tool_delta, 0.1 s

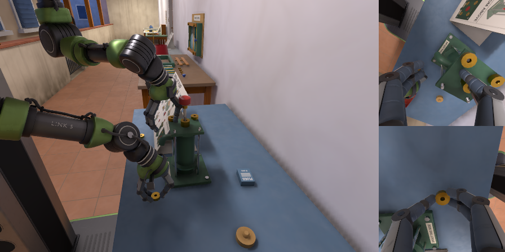R -100 494 433, 0 100 0, -98 0 -18, 18, tips 0 -19 144, 12 16 145, -12 17 146. L -78 309 578, 0 100 1, 76 -1 64, 68, tips 0 43 146, 12 -42 147, -12 -42 147. Base. Camera 1259, 1 49 87, 100 -1 0

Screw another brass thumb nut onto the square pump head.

R500500500500500500485t500519492i500482492m500482493 L506531501500500500501t500501500i500500500m500500500 B500500500
